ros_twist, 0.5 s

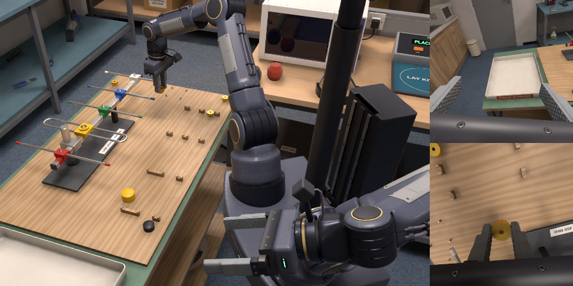R 236 -666 169, 0 0 -100, 73 69 0, 26. L 294 255 422, 84 -44 -31, -52 -81 -27, 110. Base. Camera 435 667 972, -23 -75 -62, -96 28 1

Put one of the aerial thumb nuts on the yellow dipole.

right_twist: {linear: {x: 0.162, y: 0.066, z: 0.029}, angular: {x: -0.01, y: -0.01, z: 0.71}}
right_gripper: {position: 0.000}
left_twist: {linear: {x: 0.000, y: 0.000, z: 0.000}, angular: {x: 0.00, y: 0.00, z: 0.00}}
left_gripper: {position: 0.110}
cmd_vel: {linear: {x: 0.000, y: 0.000}, angular: {z: 0.000}}
